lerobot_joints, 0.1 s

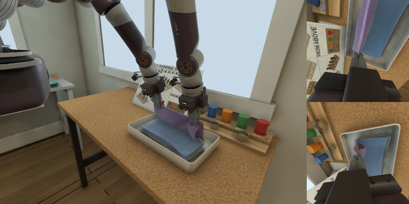R joints 14 51 21 88 64 5 13, 532 -288 131, 32 0 -95, -95 1 -32, 5. L joints -36 64 12 68 -31 23 -28, 538 -98 134, 34 0 -94, -94 0 -34, 5. Torso joints 845. Base. Camera 73 -522 393, 67 65 -37, 70 -71 2
{"right_j1.pos": 13.7, "right_j2.pos": 50.7, "right_j3.pos": 20.6, "right_j4.pos": 88.5, "right_j5.pos": 64.3, "right_j6.pos": 4.6, "right_j7.pos": 13.0, "right_grip.pos": 5, "left_j1.pos": -35.5, "left_j2.pos": 63.9, "left_j3.pos": 11.7, "left_j4.pos": 68.2, "left_j5.pos": -30.6, "left_j6.pos": 22.8, "left_j7.pos": -27.6, "left_grip.pos": 5, "t1.pos": 845.1, "forward.pos": 0.0, "left.pos": 0.0, "turn_left.pos": 0.0}

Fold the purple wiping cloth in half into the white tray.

{"right_j1.pos": 14.3, "right_j2.pos": 42.7, "right_j3.pos": 38.0, "right_j4.pos": 78.7, "right_j5.pos": 70.8, "right_j6.pos": 5.0, "right_j7.pos": 6.0, "right_grip.pos": 5, "left_j1.pos": -36.5, "left_j2.pos": 62.8, "left_j3.pos": 14.7, "left_j4.pos": 68.7, "left_j5.pos": -36.7, "left_j6.pos": 20.9, "left_j7.pos": -20.4, "left_grip.pos": 5, "t1.pos": 845.1, "forward.pos": -0.1, "left.pos": -0.2, "turn_left.pos": 0.0}
